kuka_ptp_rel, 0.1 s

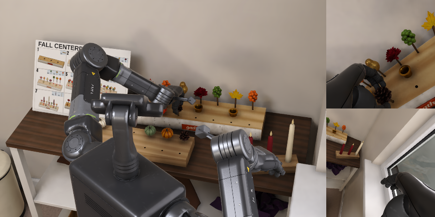R joints 46 127 23 131 136 -85 45, 187 -262 460, 0 0 -100, 100 0 0, 96, tips 15 -12 123, 21 106 124, 4 106 125, -13 107 122, -28 104 102. L joints -59 134 28 100 38 -50 115, 569 394 103, 21 13 -97, -83 -50 -24, 31, tips 15 -22 124, 24 -68 125, 6 -68 125, -10 -43 56, -22 -42 51. Torso joints 287. Base. Camera -560 -802 1446, 51 58 -63, 72 -69 -6

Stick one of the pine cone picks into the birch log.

L: PTP_REL {A1 -0.41, A2 0.01, A3 0.08, A4 -0.16, A5 -0.32, A6 0.04, A7 0.27}
L: GRIP(15.2)
